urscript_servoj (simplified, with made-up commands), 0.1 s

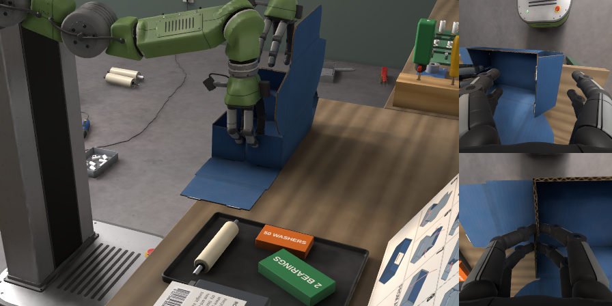R joints -13 -13 71 44 40 -120 -36, 522 -97 809, 9 0 -100, 0 100 0, 0, tips 18 -2 143, 18 11 143, -18 6 143, -18 -8 143. L joints 3 -16 91 34 78 -148 -27, 488 152 906, -7 -28 -96, -1 96 -28, 118, tips 19 67 146, 18 -67 147, -18 -67 147, -18 67 147. Torso joints 668. Base. Camera 933 -1233 1409, -33 82 -46, 93 38 1
right: servoj([-0.2321, -0.2234, 1.2338, 0.7706, 0.6941, -2.0880, -0.6347])
right: rq_move(255)
right: set_thumb([0.018, -0.002, 0.143])
right: set_index([0.018, 0.011, 0.143])
right: set_middle([-0.018, 0.006, 0.143])
right: set_ring([-0.018, -0.008, 0.143])
left: servoj([0.0588, -0.2806, 1.5874, 0.5892, 1.3578, -2.5861, -0.4643])
left: rq_move(16)
left: set_thumb([0.019, 0.067, 0.146])
left: set_index([0.018, -0.067, 0.147])
left: set_middle([-0.018, -0.067, 0.147])
left: set_ring([-0.018, 0.067, 0.147])
set_torso([0.668])
set_base([0.000, 0.000, 0.0000])

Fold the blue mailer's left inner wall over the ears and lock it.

right: servoj([-0.2331, -0.2222, 1.2214, 0.7705, 0.6846, -2.0745, -0.6395])
right: set_thumb([0.018, 0.007, 0.137])
right: set_index([0.018, -0.003, 0.137])
right: set_middle([-0.018, -0.006, 0.137])
right: set_ring([-0.018, 0.005, 0.138])
left: servoj([0.2024, -0.3095, 1.4489, 0.6711, 1.4086, -2.4824, -0.6683])
left: rq_move(15)
left: set_thumb([0.019, 0.068, 0.146])
left: set_index([0.018, -0.067, 0.146])
left: set_middle([-0.018, -0.068, 0.147])
set_base([0.000, 0.000, -0.0001])
